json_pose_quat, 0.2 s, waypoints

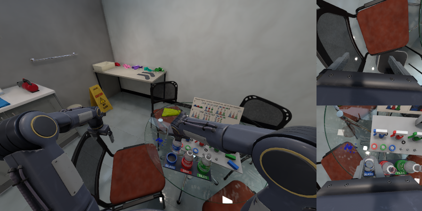R 490 -53 237, 44 -5 -90, -12 -99 0, 24. L 445 422 182, 0 0 -100, 0 -100 0, 110. Base. Camera 60 13 759, 81 11 -57, 13 -99 0
{"right": {"position": [0.490, -0.053, 0.237], "rotation": [0.014, 0.972, -0.060, 0.227], "gripper": 0.024}, "left": {"position": [0.445, 0.422, 0.182], "rotation": [0.001, 1.000, 0.000, -0.001], "gripper": 0.110}, "base": [0.000, 0.000, 0.000]}

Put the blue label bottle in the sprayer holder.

{"right": {"position": [0.467, -0.033, 0.218], "rotation": [0.014, 0.972, -0.060, 0.225], "gripper": 0.018}, "left": {"rotation": [0.000, 1.000, 0.000, 0.000]}}
